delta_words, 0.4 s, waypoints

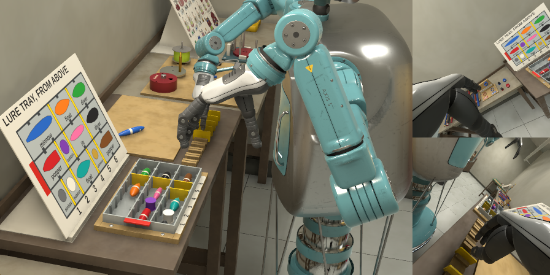R 31 832 1735, -3 100 -9, -21 -9 -97, 15, tips 15 32 124, 22 62 125, 4 62 125. L 50 511 1007, 0 100 0, 100 0 -1, 96, tips 15 12 123, 21 -106 124, 4 -106 125. Base. Camera 900, 2 45 89, 100 -5 0

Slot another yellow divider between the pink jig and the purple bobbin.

R right 2 down 1 away 16 tipaway 0 open 1t500500500i499501500m500500500 L right 0 tipaway 0 B500500500
